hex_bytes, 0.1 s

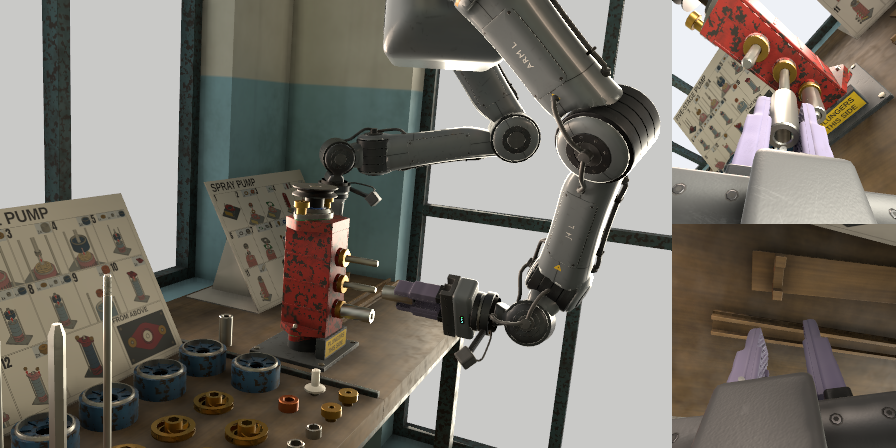R 1 319 1374, -5 100 7, 5 -7 100, 33. L 137 314 1056, -89 -1 45, 22 87 45, 24. Base. Camera 452, 1 18 98, 100 -7 0

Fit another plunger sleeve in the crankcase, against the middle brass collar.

800800800800800800A517FB7FF82F800800800D2D800800800
